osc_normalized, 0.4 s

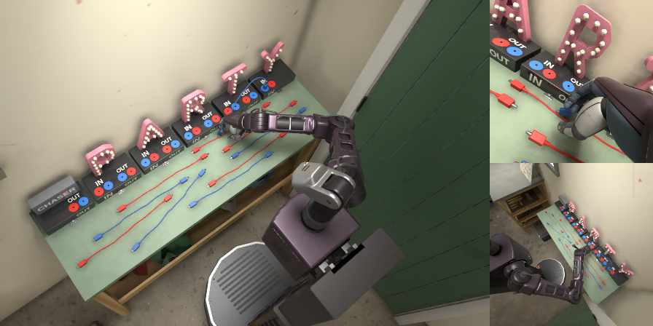R 515 -130 917, 0 20 -98, 100 1 0, 22, tips 13 22 104, 20 56 105, 6 57 105, -9 34 55, -18 33 50. Base. Camera -17 398 2285, 26 -34 -90, -62 -78 11

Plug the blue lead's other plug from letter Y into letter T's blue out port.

[-0.107, 0.042, -0.047, -0.177, -0.039, 0.003, 0.46, 0.000, 0.000, 0.000, 0.000, 0.000, 0.000, 0.000, 0.000, 0.000, 0.000, 0.000, 0.000, 0.000, 0.000, 0.000, 0.000, 0.000, 0.000]
